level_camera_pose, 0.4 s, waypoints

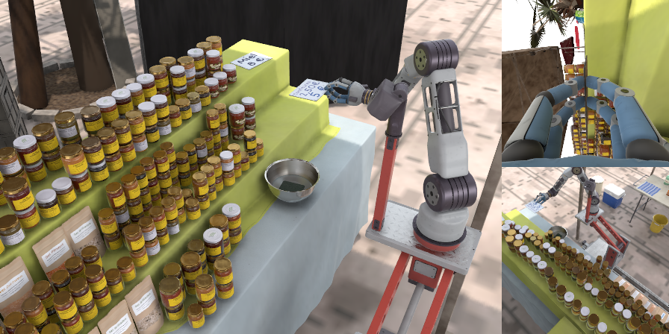R 294 960 1797, -85 1 52, 1 100 -1, 0, tips 18 -6 146, 18 7 146, -18 7 146, -18 -6 147. Base. Camera 1313, -2 60 80, 100 3 0
R574740699415501552501600499000t500500500i500500500m500500500r500500500 B500500500

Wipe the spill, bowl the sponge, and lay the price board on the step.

R570755711415501553500600499000t500518490i500474484m500473483r500529482 B501500500
